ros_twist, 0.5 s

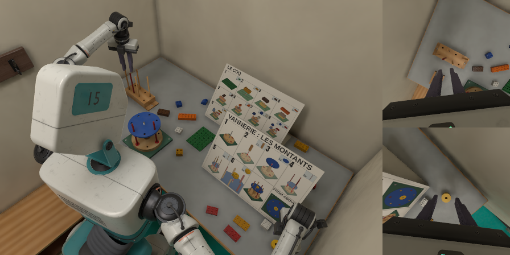R 198 -590 827, 0 0 -100, -95 -32 0, 56. L 605 323 1020, 6 9 -99, 32 -94 -7, 25. Base. Camera -184 -427 1812, 57 28 -77, 45 -89 0

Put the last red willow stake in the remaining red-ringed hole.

right_twist: {linear: {x: 0.000, y: 0.000, z: 0.000}, angular: {x: 0.00, y: 0.00, z: 0.00}}
right_gripper: {position: 0.056}
left_twist: {linear: {x: 0.053, y: 0.037, z: -0.143}, angular: {x: -0.08, y: -0.12, z: 0.08}}
left_gripper: {position: 0.024}
cmd_vel: {linear: {x: 0.000, y: 0.000}, angular: {z: 0.000}}
